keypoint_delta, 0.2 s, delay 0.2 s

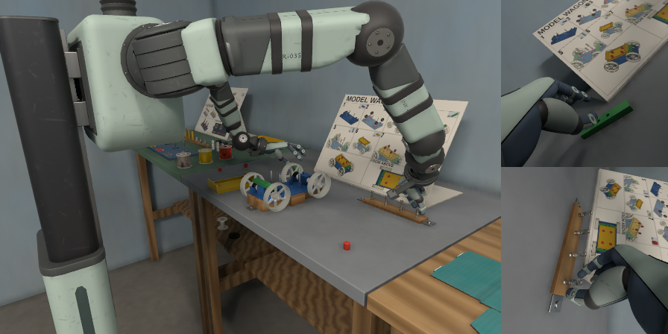R 390 341 753, 40 91 7, -5 -6 100, 11, tips 13 23 105, 13 56 106, 5 37 62, -9 33 55. L 139 340 1175, 58 81 -8, -81 55 -20, 34, tips 14 -37 103, 18 -72 108, 3 -94 105, -11 -94 101. Base. Camera 374, -1 28 96, 100 4 0

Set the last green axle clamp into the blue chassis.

R500500500t500500500i500500500m500500499r500500500 L534479497436520512458539503t500500500i500497500m500500500r500500500 B500500500
